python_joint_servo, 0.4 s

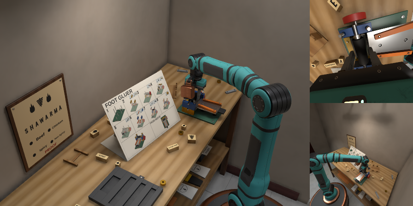R joints 35 -2 108 0 74 -125, 520 -327 88, 0 0 -100, -100 0 0, 41. Base. Camera -43 1081 1110, 41 -70 -58, -86 -51 2
arm.servo_j([0.618, -0.041, 1.881, -0.003, 1.299, -2.188])
arm.gripper.move(0.041)
base.move(0.000, 0.000, 0.000)

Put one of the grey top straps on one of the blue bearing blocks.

arm.servo_j([0.642, -0.002, 1.753, 0.003, 1.377, -2.123])
arm.gripper.move(0.033)
